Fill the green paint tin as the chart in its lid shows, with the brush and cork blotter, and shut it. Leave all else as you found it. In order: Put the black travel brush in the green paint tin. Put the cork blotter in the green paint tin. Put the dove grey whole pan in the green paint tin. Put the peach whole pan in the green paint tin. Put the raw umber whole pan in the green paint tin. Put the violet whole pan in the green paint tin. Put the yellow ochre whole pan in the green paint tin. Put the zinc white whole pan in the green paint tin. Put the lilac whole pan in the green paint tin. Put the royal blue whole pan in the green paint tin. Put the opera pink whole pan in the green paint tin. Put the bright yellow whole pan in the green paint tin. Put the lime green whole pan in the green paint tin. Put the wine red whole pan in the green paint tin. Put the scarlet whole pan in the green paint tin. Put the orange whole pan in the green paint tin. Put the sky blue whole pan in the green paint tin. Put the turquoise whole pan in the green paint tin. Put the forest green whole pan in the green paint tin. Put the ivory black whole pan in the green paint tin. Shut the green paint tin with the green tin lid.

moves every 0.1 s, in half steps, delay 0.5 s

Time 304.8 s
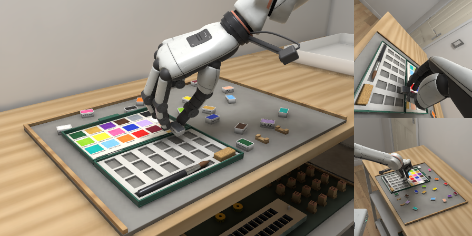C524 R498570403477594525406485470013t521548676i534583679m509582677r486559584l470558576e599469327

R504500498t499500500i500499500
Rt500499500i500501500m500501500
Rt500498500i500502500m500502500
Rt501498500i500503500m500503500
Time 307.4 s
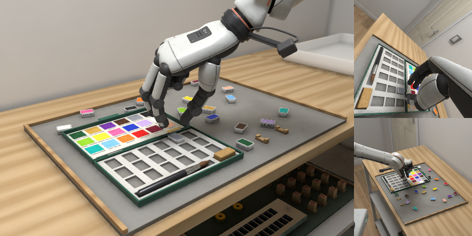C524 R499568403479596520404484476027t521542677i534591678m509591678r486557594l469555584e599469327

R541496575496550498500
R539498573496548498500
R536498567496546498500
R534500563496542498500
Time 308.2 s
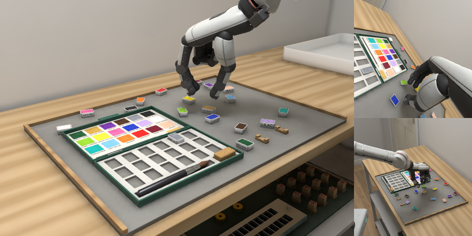C524 R516565434497599516413490547030t521541677i534592678m509592678r486557594l469555584e599470329

R538506565496544500500
R540506571496546502500
R541510573496548502500
R543514575496550502500
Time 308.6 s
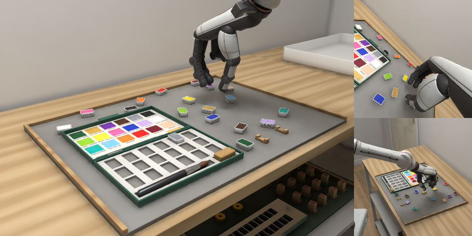C524 R523565448501599511432492573030t521541677i534592678m509592678r486557594l469555584e596470334

R538516563498544502500
R528518544500530502500
R514514523502516500500
R507506507
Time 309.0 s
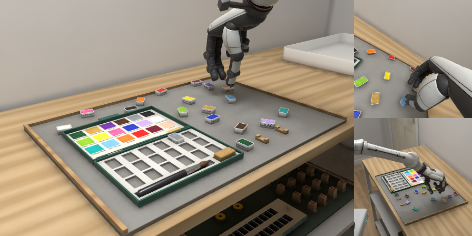C524 R531567462501600505459495591030t521541677i534592678m509592678r486557594l469555584e593472342

R502498500502502498500
R502498498
hold
R502508498
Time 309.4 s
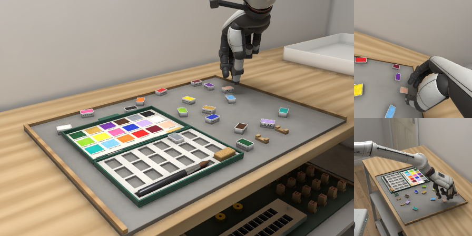C524 R539570475499600502489498599030t521541677i534592678m509592678r486557594l469555584e589475352

R500524498
R500532498500498500500t501502500m500499500
R502526498t501506499i499499500m500497499r500500498l501500498
R504512498500500500500t500503500i500499500m500497500r500500501l501500500
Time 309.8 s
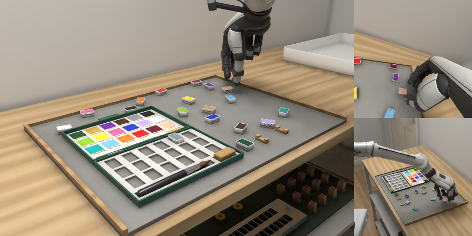C524 R539571477500600503492497600030t521541677i534592678m509592678r486557594l469555584e588475353

Rt500504500i500493500m500495500r500500501
R500498498t500503500i500490500m500496500r500500501
Rt500504500i500494500m500495500
R502498498t500503500i500495500m500495500
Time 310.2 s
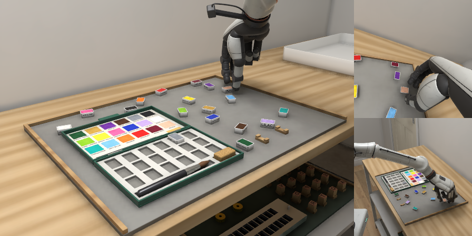C524 R539576477500600503492497600029t521541677i534592678m509592678r486557594l469555584e588476354

Rt500500499i500499500m499500500
Rt500503499i499497499m500500499r500500497l500500498
Rr500500496l500500496
R502496498t501505499i499497499m500499499r500500496
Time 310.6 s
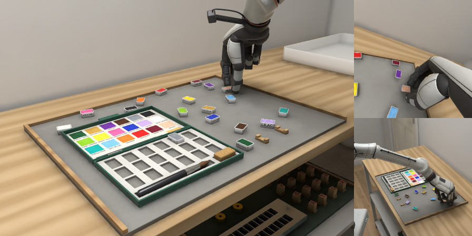C524 R539577477500600502492498600019t521546676i534586678m509587678r486557594l470555584e587476355

R502490498m500499500r500500496l501501496
R502482500r500500496l501501497
R500476500r500501496l501501497
R497472486500494500500l500501498
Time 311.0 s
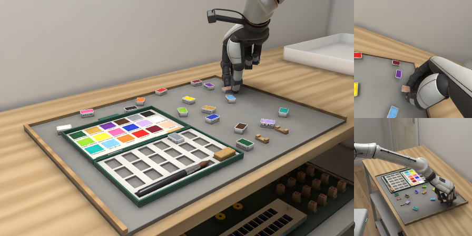C524 R539577476500600503492497600016t521547676i534584678m509585678r486557593l470555584e587476355

R493468466502482496500
R487468445503468494500r499502498l500501499
R482474429503458494500
R479482422503454494500
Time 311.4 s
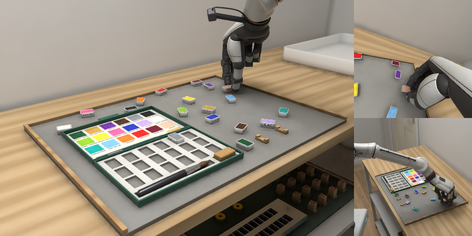C524 R539576477500600503491497600014t521548676i534584678m509584677r486557588l470556579e588476354

R479486422503452494500
R481490423503454494500
R481492425502456496500
R482494427502458496500
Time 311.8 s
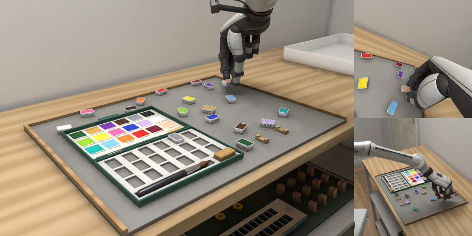C524 R538570470502600504478496598014t521548676i534584678m509583677r486558585l470557577e590473348

R484496429504458496500
R484498427504458498500
R484498427504458498500
R482498427504456498500
